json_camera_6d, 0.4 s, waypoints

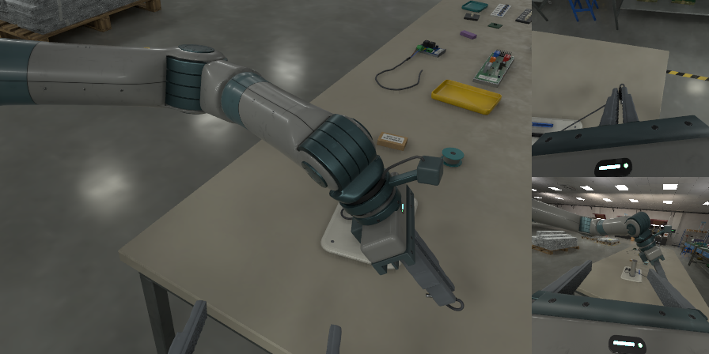R -1 154 508, 20 -54 82, 98 14 -15, 128. L 239 154 677, 61 70 37, -22 59 -78, 8. Camera 1465, 0 -80 -60
{"right": {"position": [-0.001, 0.154, 0.508], "rotation": [0.034, -0.833, -0.553, 0.978, 0.140, -0.152], "gripper": 0.128}, "left": {"position": [0.239, 0.154, 0.677], "rotation": [0.766, -0.389, -0.512, -0.217, 0.594, -0.775], "gripper": 0.008}}

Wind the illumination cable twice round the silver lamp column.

{"right": {"position": [-0.001, 0.154, 0.509], "rotation": [0.033, -0.834, -0.551, 0.978, 0.139, -0.153], "gripper": 0.128}, "left": {"position": [0.124, 0.108, 0.682], "rotation": [0.807, -0.344, -0.481, -0.210, 0.593, -0.777], "gripper": 0.000}}
